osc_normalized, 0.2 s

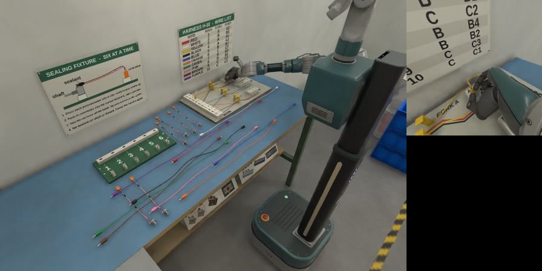R 737 -134 844, 56 43 -70, 63 -77 3, 3, tips 20 34 106, 19 58 108, 6 45 63, -10 44 56, -22 42 51. Base. Camera -244 938 1608, 57 -51 -65, -67 -74 -1

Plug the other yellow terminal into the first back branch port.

[-0.051, -0.038, 0.102, 0.000, 0.000, 0.000, 0.85, 0.000, -0.011, 0.001, -0.001, 0.016, 0.002, 0.000, 0.000, 0.000, 0.000, 0.000, 0.000, 0.000, 0.000, 0.000, 0.000, 0.000, 0.000]
